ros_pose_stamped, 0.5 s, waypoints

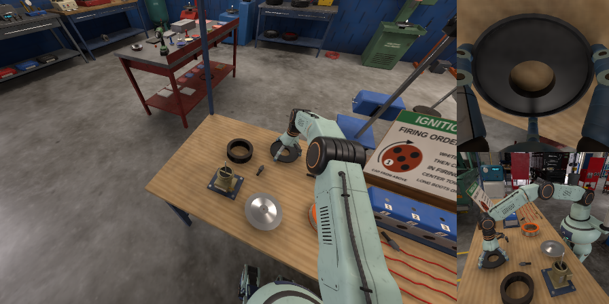R 667 72 15, 1 1 -100, 0 100 0, 142, tips 0 -88 143, 75 44 143, -75 44 143. Base. Camera 44 231 709, 60 17 -78, 27 -96 0
pose: {position: {x: 0.6668, y: 0.0721, z: 0.0151}, orientation: {x: -0.001, y: 1.000, z: 0.003, w: 0.003}}
gripper: {position: 0.1421}
thumb: {thumb_x: 0.0000, thumb_y: -0.0878, thumb_z: 0.1430}
index: {index_x: 0.0754, index_y: 0.0436, index_z: 0.1432}
middle: {middle_x: -0.0752, middle_y: 0.0436, middle_z: 0.1432}
base: {forward: 0.0000, left: 0.0000, turn_left: 0.000}

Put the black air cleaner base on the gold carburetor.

pose: {position: {x: 0.6655, y: 0.0727, z: 0.0302}, orientation: {x: 0.000, y: 1.000, z: 0.002, w: 0.003}}
gripper: {position: 0.1414}
thumb: {thumb_x: 0.0000, thumb_y: -0.0633, thumb_z: 0.1498}
index: {index_x: 0.0410, index_y: 0.0234, index_z: 0.1514}
middle: {middle_x: -0.0408, middle_y: 0.0235, middle_z: 0.1514}
base: {forward: -0.0002, left: -0.0001, turn_left: 0.000}
